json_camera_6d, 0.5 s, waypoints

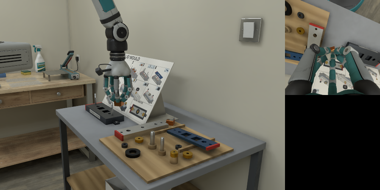R -95 11 1017, 0 97 25, 3 -25 97, 24, tips 0 -21 146, 18 -5 147, 12 15 146, -11 15 146, -21 -7 147. Base. Camera 413, 1 -97 -26
{"arm": {"position": [-0.095, 0.011, 1.017], "rotation": [-0.999, -0.008, 0.031, 0.032, -0.250, 0.968], "gripper": 0.024, "thumb": [0.000, -0.021, 0.146], "index": [0.018, -0.005, 0.147], "middle": [0.012, 0.015, 0.146], "ring": [-0.011, 0.015, 0.146], "little": [-0.021, -0.007, 0.147]}, "base": [0.000, 0.000, 0.000]}

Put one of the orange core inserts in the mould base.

{"arm": {"position": [-0.170, -0.014, 1.162], "rotation": [-0.885, -0.127, 0.448, 0.466, -0.226, 0.856], "gripper": 0.009, "thumb": [0.000, -0.014, 0.143], "index": [0.007, -0.006, 0.141], "middle": [0.002, 0.008, 0.140], "ring": [-0.005, 0.006, 0.141], "little": [-0.006, -0.002, 0.140]}, "base": [0.000, 0.000, 0.000]}
